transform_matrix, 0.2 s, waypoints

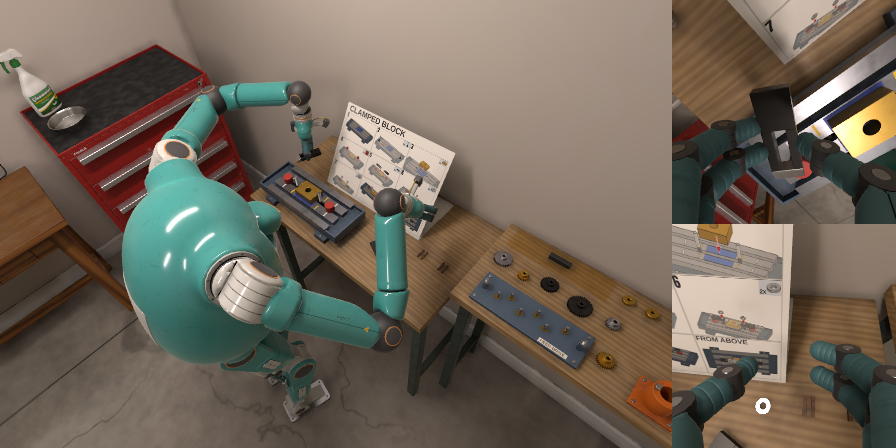R 549 -167 176, 64 21 -74, 32 -95 0, 41, tips 0 -30 145, 12 29 146, -12 29 147. L 439 273 153, -5 3 -100, -50 -87 0, 23, tips 0 18 145, 12 -26 146, -12 -20 147. Base. Camera 5 -710 1066, 28 56 -78, 82 -56 -11
right matrix: 0.699 0.319 0.640 0.549 0.238 -0.948 0.212 -0.167 0.674 0.005 -0.738 0.176; gripper: 0.041; thumb: 0.000 -0.030 0.145; index: 0.012 0.029 0.146; middle: -0.012 0.029 0.147
left matrix: 0.864 -0.500 -0.049 0.439 -0.499 -0.866 0.030 0.273 -0.057 -0.002 -0.998 0.153; gripper: 0.023; thumb: 0.000 0.018 0.145; index: 0.012 -0.026 0.146; middle: -0.012 -0.020 0.147
base: 0.000 0.000 0.000

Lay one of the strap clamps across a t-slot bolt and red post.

right gripper: 0.042; thumb: 0.000 -0.031 0.145
left matrix: 0.774 -0.632 -0.043 0.430 -0.631 -0.775 0.037 0.247 -0.057 -0.002 -0.998 0.157; gripper: 0.009; thumb: 0.000 -0.001 0.137; index: 0.012 -0.013 0.142; middle: -0.012 0.000 0.140
